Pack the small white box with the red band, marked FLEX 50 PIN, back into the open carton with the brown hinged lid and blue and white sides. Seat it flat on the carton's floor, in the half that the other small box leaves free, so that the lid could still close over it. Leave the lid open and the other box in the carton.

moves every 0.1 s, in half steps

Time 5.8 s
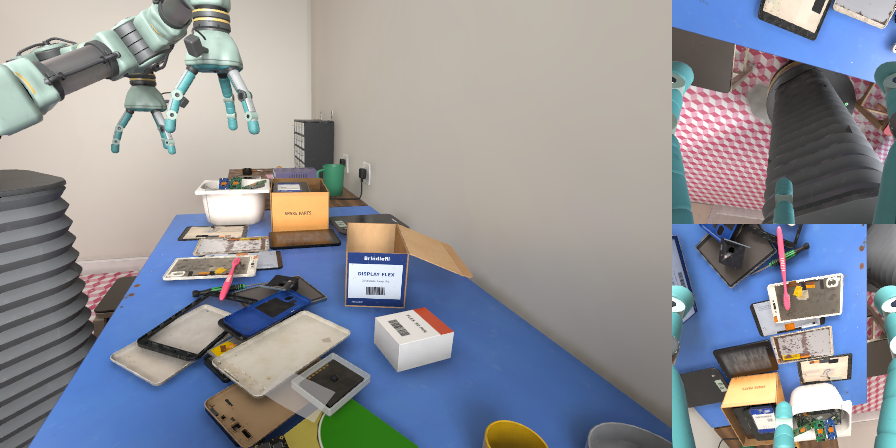C517 R445506417500600500414500551142t500418647i571541647m429541647e392467458 L377523489500600500586500449142t500582647i571459647m429459647e310471510

R496496499t500501500i499500500m501500500 L496498499
R508498492500508498500t500509500i492496500m508496500
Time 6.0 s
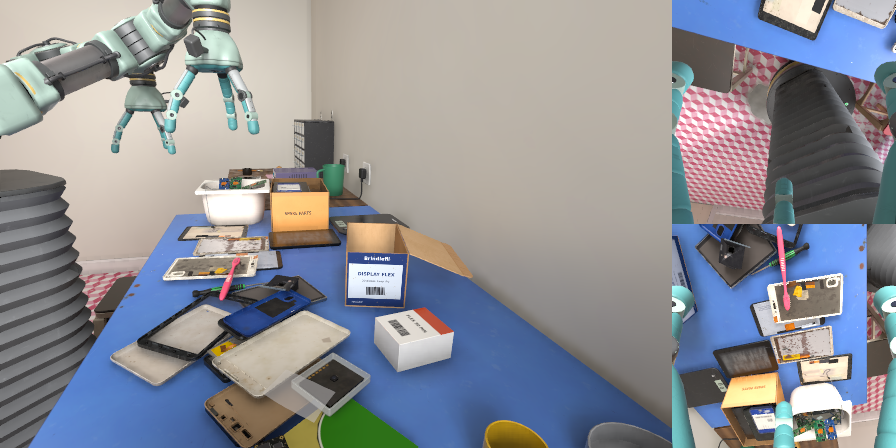C517 R445506417500600500414500552142t500419647i570540647m430540647e392467458 L377523489500600500586500449142t500582647i571459647m429459647e310471510

R525498479500520498500t500512500i490494500m510494500
R547502461501536496500t500511500i491494500m509494500
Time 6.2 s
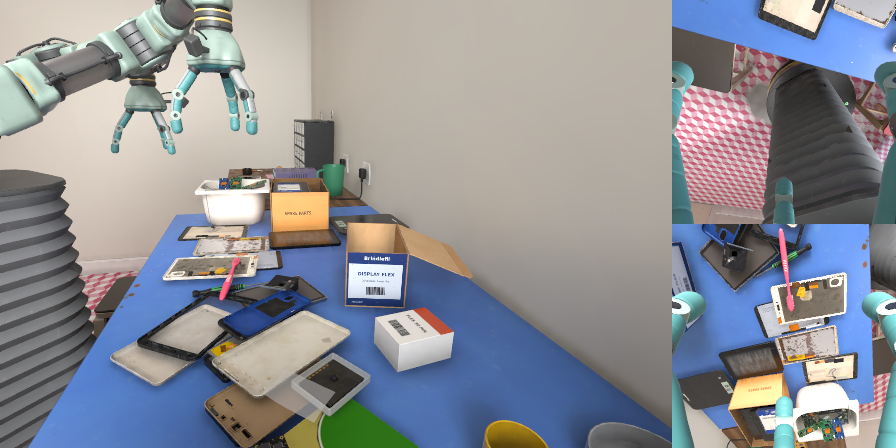C517 R447506416501600500417500556127t500429647i562536647m438536647e394468458 L377523489500600500586500449142t500582647i571459647m429459647e310471510

R567506447503550497500t500507499i491495499m509495499
R584514433503562495500t500506500i491495500m509495500
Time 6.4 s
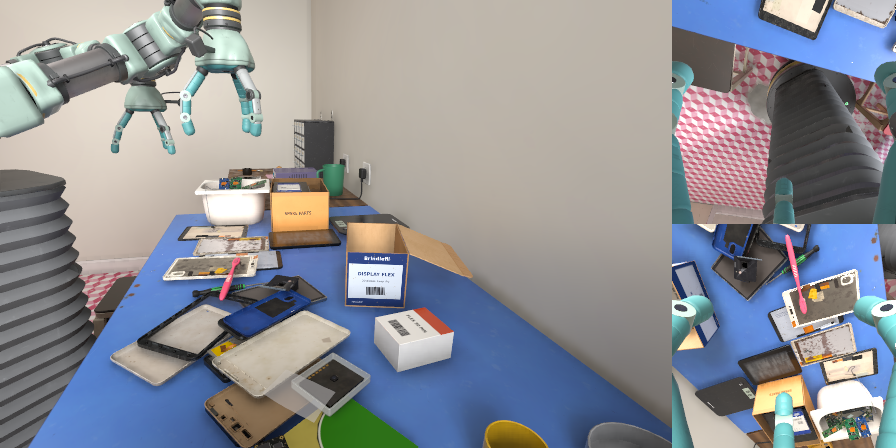C517 R453507412501600501426501568115t500433647i556533647m444533647e400469455 L377523489500600500586500449142t500582647i571459647m429459647e310471510

R597522423505574495500t500505500i497498500m503498500
R604530417506580493500t500506500i497498500m503498500
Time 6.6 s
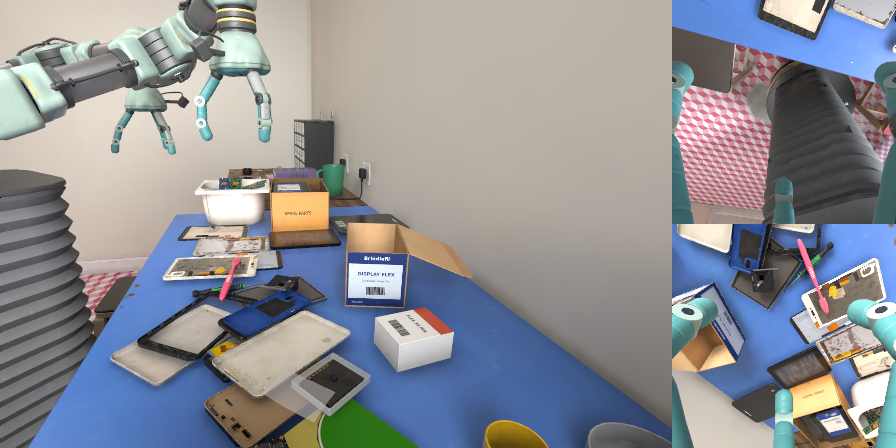C517 R461509406503600501442500581109t500436647i554531647m446531647e409473450 L377523489500600500586500449142t500582647i571459647m429459647e310471510

R607538415508584493500t500502501i490494500m510494500e614566421
R607546415508586492500t500499500i498499500m502499500e602564418
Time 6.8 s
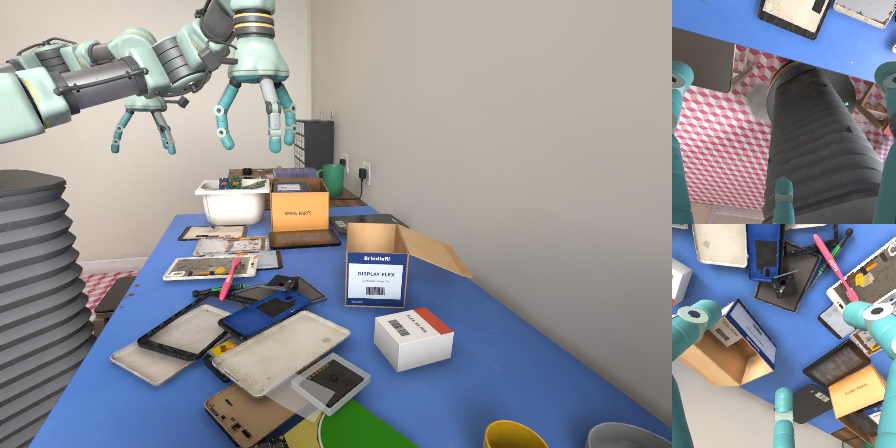C517 R470512399505600502462500593100t500438647i549528647m451528647e418478444 L377524489500600500586500449142t500582647i571459647m429459647e310471510

R604554417508586493500t500501500i497498500m503498500e593564414
R602560418510586494500i504502500m496502500e583566412
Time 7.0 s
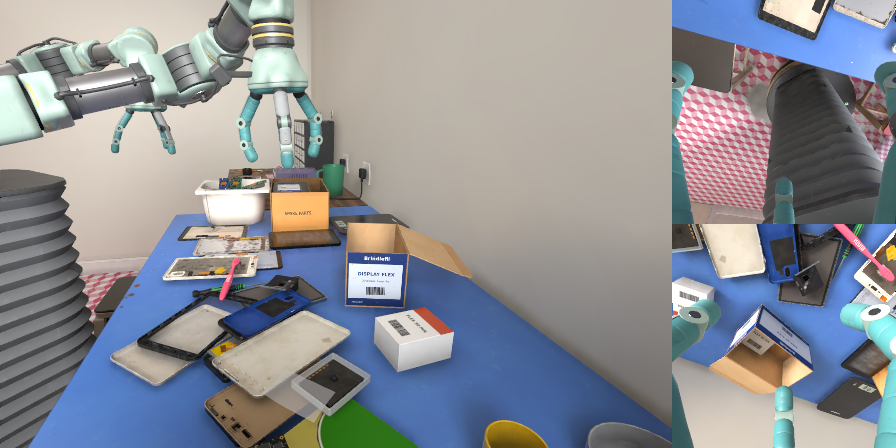C517 R479517392507600503486498599100t500438647i549528647m451528647e426482437 L377523489500600500586500449142t500582647i571459647m429459647e310471510

R600566420510586494500e575574410
R599572423511586494500e571580403
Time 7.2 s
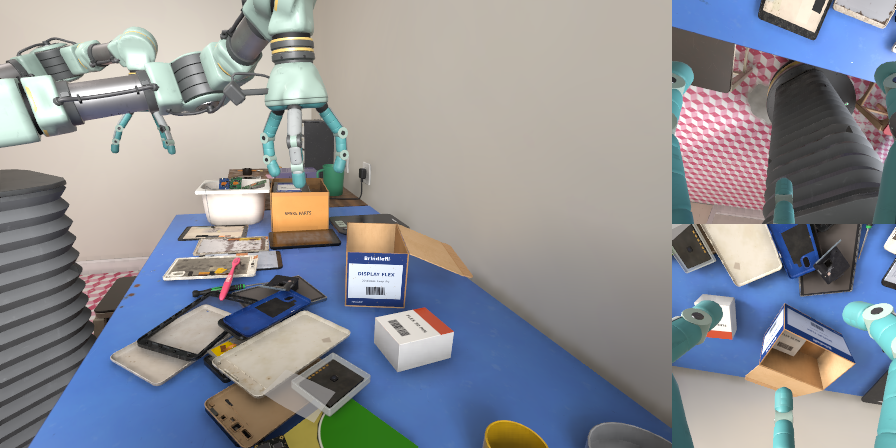C517 R488523386509600504509496599103t500439647i551530647m449530647e433487430 L377524489500600500586500449142t500582647i571459647m429459647e310471510

R596576425511586494500e560586403
R592582428513586495500e556592396
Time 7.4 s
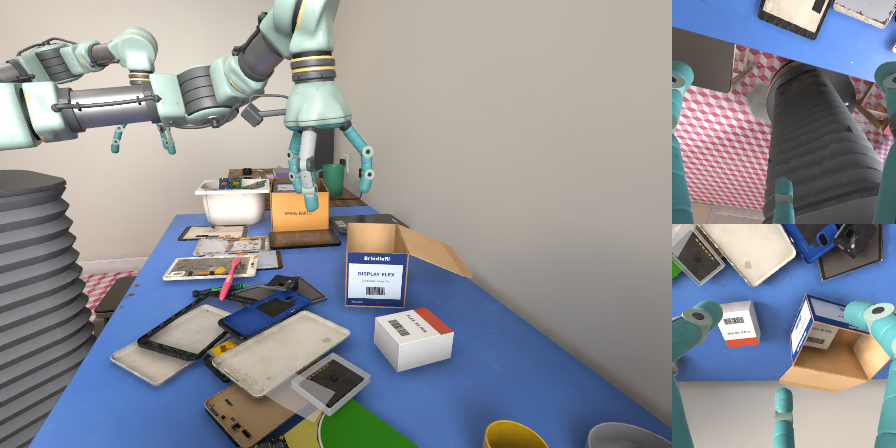C517 R496529380511599504533492594104t500439647i552530647m448530647e438493422 L377524489500600500586500449142t500582647i571459647m429459647e310471510

R589586430513586495500e548592394
R586592433515586495500e538598385
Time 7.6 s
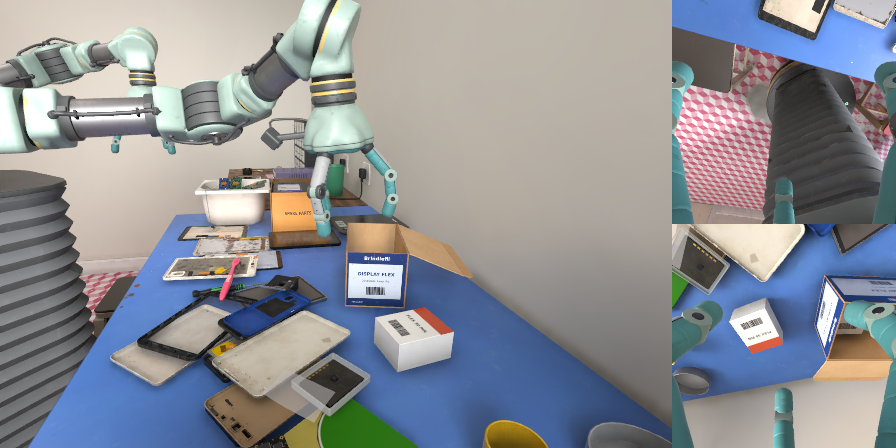C517 R503536374513599505554489583104t500439647i552530647m448530647e442500413 L377523489500600500586500449142t500582647i571459647m429459647e310471510

R582596436515584495500
R574596443515580495500
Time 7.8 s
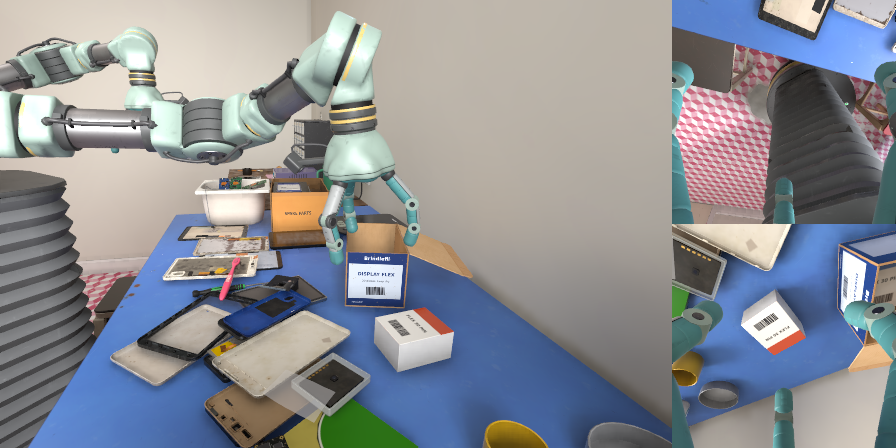C517 R510544369515599506572485568104t500439647i552530647m448530647e445508404 L377523489500600500586500449142t500582647i571459647m429459647e310471510

R564592451515572495500
R551584462513560495500
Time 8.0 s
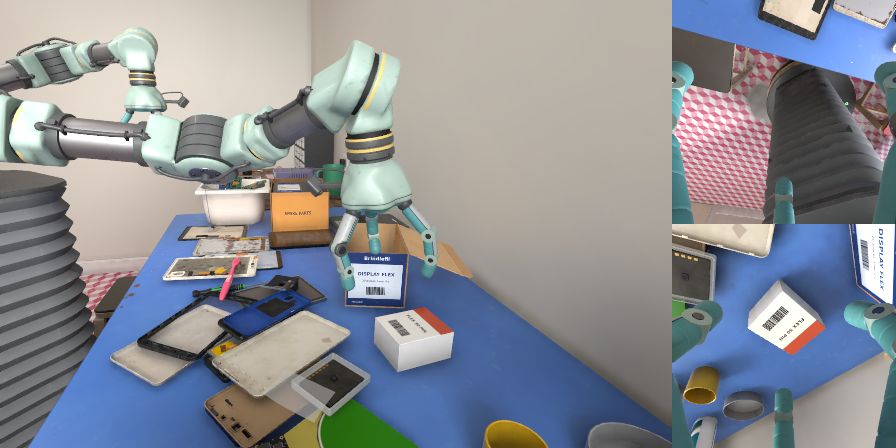C517 R516552365517598506584482552104t500439647i552530647m448530647e446514394 L377523489500600500586500449142t500582647i571459647m429459647e310471510

R539574474511548496500
R526564483509532498500
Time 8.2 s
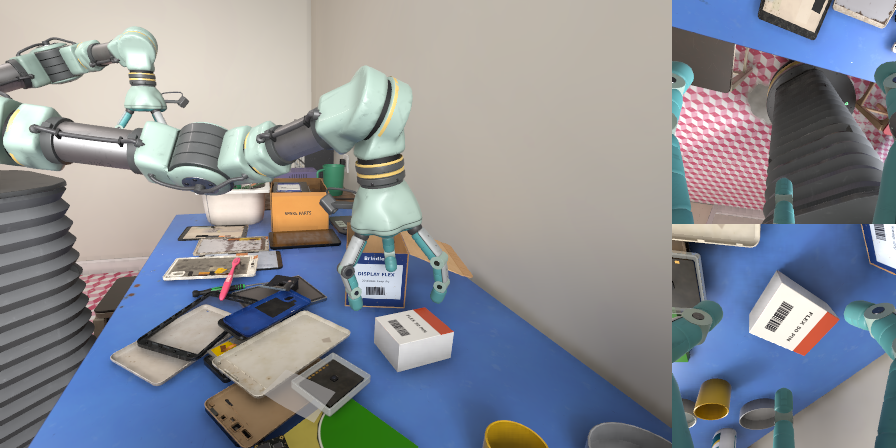C517 R519558363518598507590481540104t500439647i552530647m448530647e447518389 L377523489500600500586500449142t500582647i571459647m429459647e310471510

R517552489
R508536493
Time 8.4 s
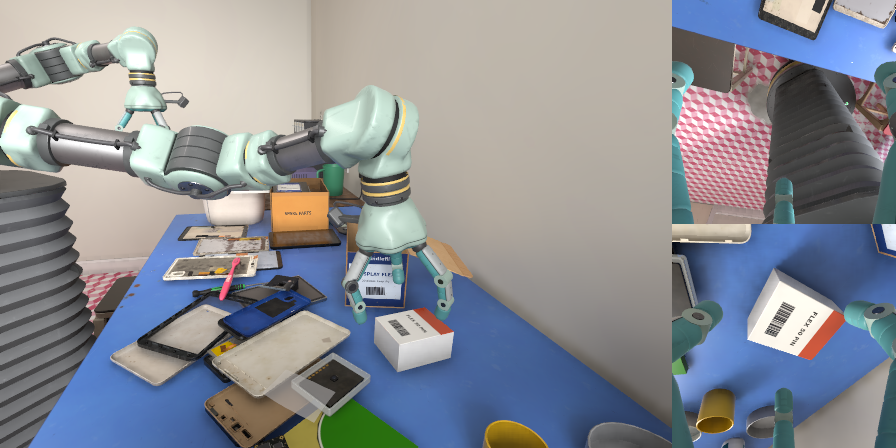C517 R521563362519598508591480535104t500439647i552530647m448530647e447519386 L377523489500600500586500449142t500582647i571459647m429459647e309471510

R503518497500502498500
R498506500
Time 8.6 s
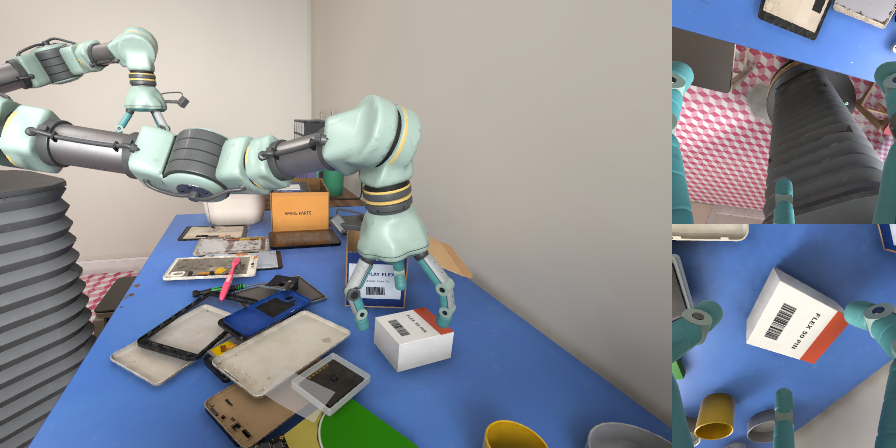C517 R521565362519598508591480535104t500439647i552530647m448530647e447520385 L377523489500600500586500449142t500582647i571459647m429459647e310472510

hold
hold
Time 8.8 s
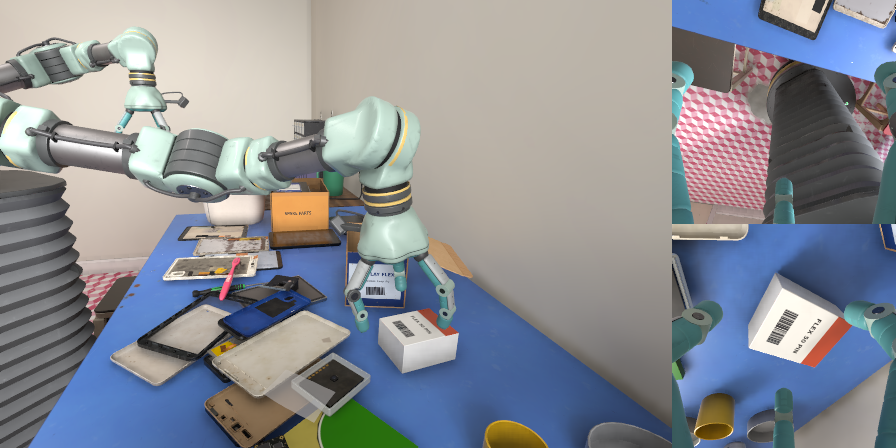C517 R521565362519598508591479535104t500439647i552530647m448530647e446520385 L377523489500600500586500449142t500582647i571459647m429459647e310472510

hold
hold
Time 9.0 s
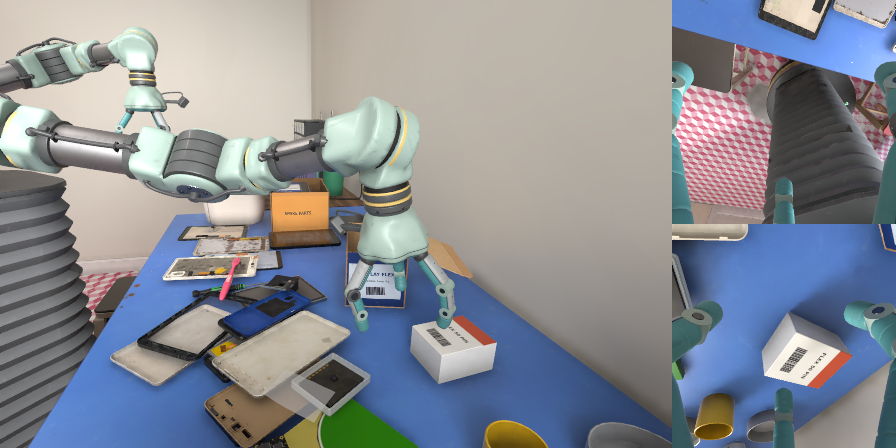C517 R521565362519598508591479535104t500439647i552530647m448530647e446520385 L377523489500600500586500449142t500582647i571459647m429459647e310472510

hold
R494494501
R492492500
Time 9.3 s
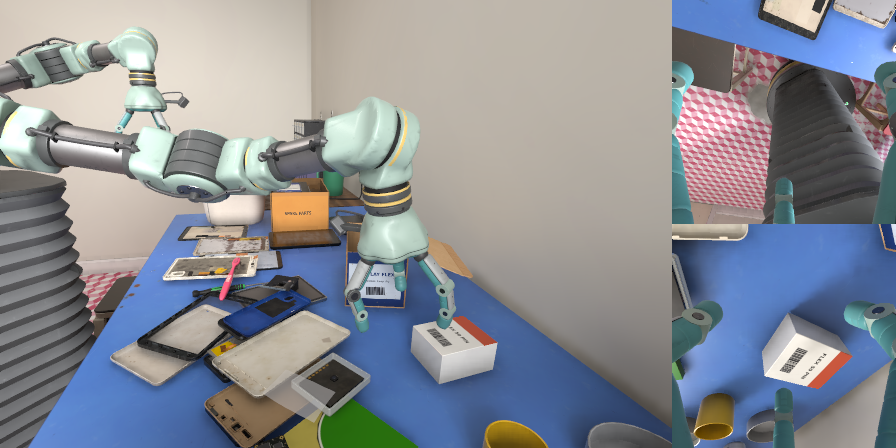C517 R521565362519598508591479535104t500439647i552530647m448530647e446520385 L377523489500600500586500449142t500582647i571459647m429459647e310472510

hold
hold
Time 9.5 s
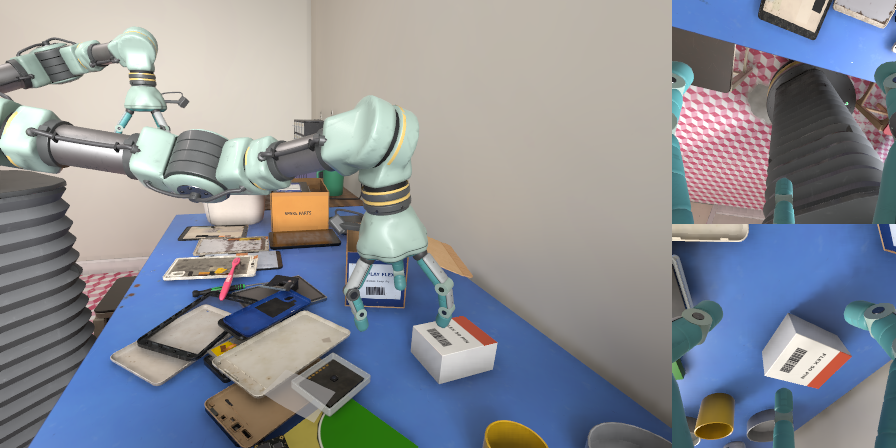C517 R521565362519598508591479535104t500439647i552530647m448530647e446520386 L377523489500600500586500449142t500582647i571459647m429459647e310472510

hold
R497496497
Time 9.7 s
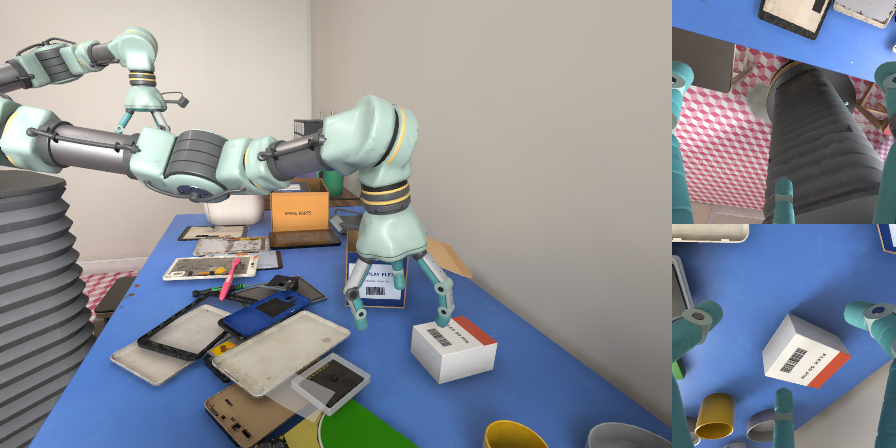C517 R521564362519598508591479535104t500439647i552530647m448530647e446520386 L377523489500600500586500449142t500582647i571459647m429459647e310471510

R510498490497500493500
R527500481494502489500
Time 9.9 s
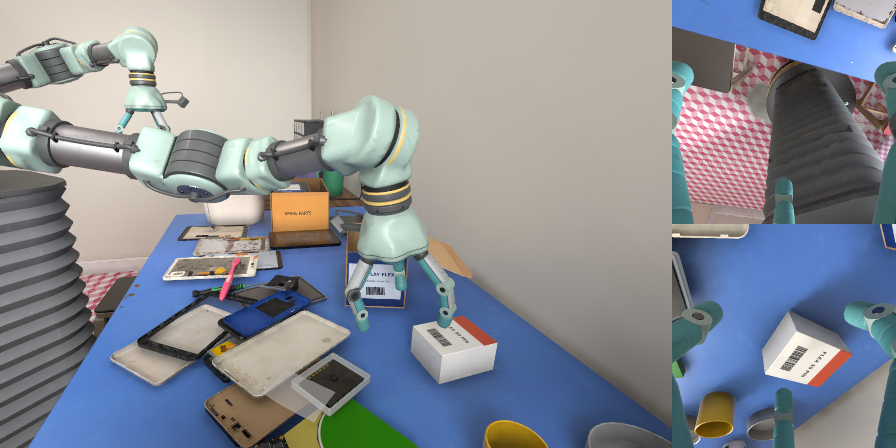C517 R522565361521598507591478535104t500439647i552530647m448530647e446520385 L377523489500600500586500449142t500582647i571459647m429459647e310471510

R540504476492502482500
R547508473492502480500
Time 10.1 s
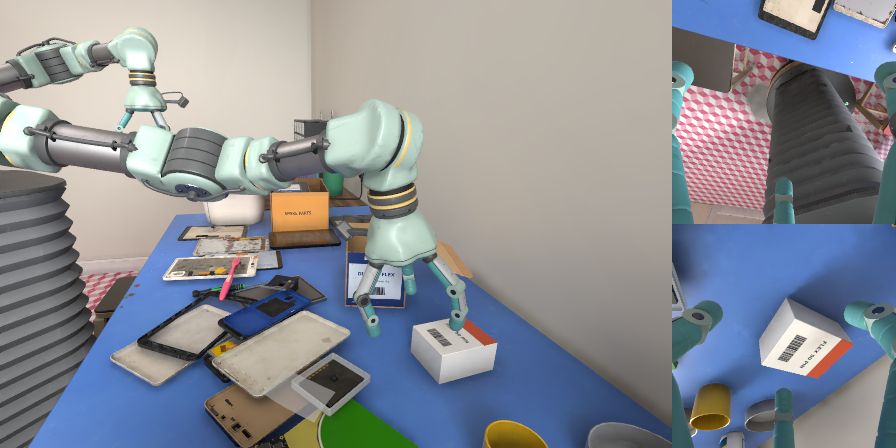C517 R526565359525597504590475535104t500439647i552530647m448530647e447519384 L377523489500600500586500449142t500582647i571459647m429459647e310471510

R542512476492502482500
R533514481495502487500
